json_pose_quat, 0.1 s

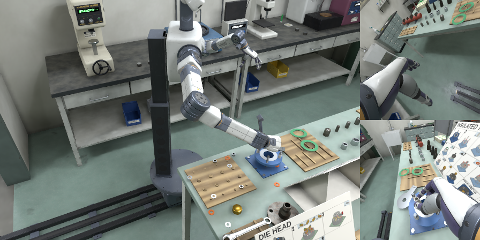R 471 -431 946, -3 67 -74, 100 -1 -4, 4, tips 15 33 124, 16 59 126, 7 45 65, -10 42 58, -21 41 53. L 477 244 1015, 0 0 -100, -97 26 0, 96, tips 15 12 123, 21 -106 124, 4 -106 125, -13 -107 122, -28 -104 102. Base. Camera 72 -1501 1906, -3 79 -61, 100 3 -1
{"right": {"position": [0.471, -0.431, 0.946], "rotation": [0.266, -0.668, -0.652, -0.240], "gripper": 0.004, "thumb": [0.015, 0.033, 0.124], "index": [0.016, 0.059, 0.126], "middle": [0.007, 0.045, 0.065], "ring": [-0.010, 0.042, 0.058], "little": [-0.021, 0.041, 0.053]}, "left": {"position": [0.477, 0.244, 1.015], "rotation": [0.001, 0.610, -0.792, -0.001], "gripper": 0.096, "thumb": [0.015, 0.012, 0.123], "index": [0.021, -0.106, 0.124], "middle": [0.004, -0.106, 0.125], "ring": [-0.013, -0.107, 0.122], "little": [-0.028, -0.104, 0.102]}, "base": [0.000, 0.000, 0.000]}

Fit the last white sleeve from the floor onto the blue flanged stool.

{"right": {"position": [0.472, -0.449, 0.944], "rotation": [0.293, -0.652, -0.645, -0.269], "gripper": 0.000, "thumb": [0.015, 0.038, 0.123], "index": [0.016, 0.054, 0.125], "middle": [0.006, 0.045, 0.066], "ring": [-0.010, 0.042, 0.059]}}
